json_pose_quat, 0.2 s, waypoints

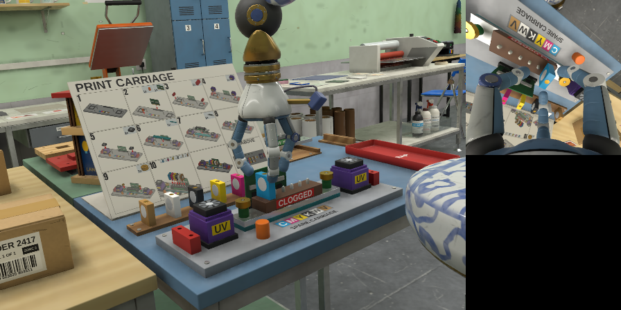R 396 231 88, 0 0 -100, -1 100 0, 52, tips 0 -34 146, 30 17 146, -30 17 146. Base. Camera -181 703 304, 80 -55 -24, -59 -81 -8
{"arm": {"position": [0.396, 0.231, 0.088], "rotation": [0.000, 0.005, -1.000, -0.001], "gripper": 0.052, "thumb": [0.000, -0.034, 0.146], "index": [0.030, 0.017, 0.146], "middle": [-0.030, 0.017, 0.146]}, "base": [0.000, 0.000, 0.000]}

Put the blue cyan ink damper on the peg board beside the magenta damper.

{"arm": {"position": [0.396, 0.231, 0.076], "rotation": [0.001, 0.005, -1.000, -0.001], "gripper": 0.053, "thumb": [0.000, -0.033, 0.146], "index": [0.031, 0.018, 0.146]}}
